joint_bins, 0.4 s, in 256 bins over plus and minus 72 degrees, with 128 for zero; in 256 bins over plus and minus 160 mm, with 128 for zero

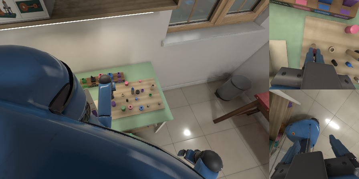R joints 7 -33 136 0 -103 -2, 230 -235 131, 0 0 -100, -8 -100 0, 94. L joints 33 -5 109 -2 -92 9, 380 421 99, 15 13 -98, 67 -74 0, 11. Torso joints 731. Base. Head 30 59. Camera 88 34 891, 44 26 -86, 50 -87 0

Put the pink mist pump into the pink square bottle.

128 128 128 128 128 128 255 128 128 129 128 127 128 19 128 128 128 128 128 128
